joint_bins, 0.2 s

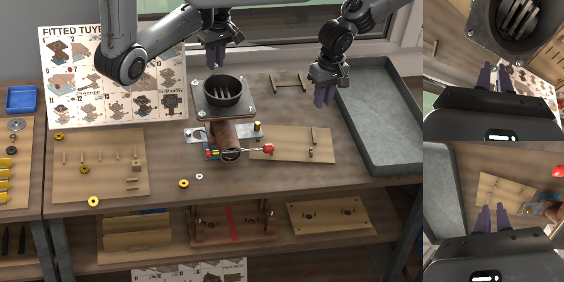R joints 17 68 -94 125 -24 -54 97, 98 -271 998, 0 0 -100, -24 97 0, 18. L joints -7 7 -47 104 -3 -94 69, 267 -2 1026, 0 0 -100, -34 94 0, 18. Torso joints 736. Base. Camera -1114 289 2075, 71 -15 -69, -17 -98 4

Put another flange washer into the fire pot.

128 128 128 128 128 128 128 48 138 124 103 123 140 124 156 33 128 128 128 128
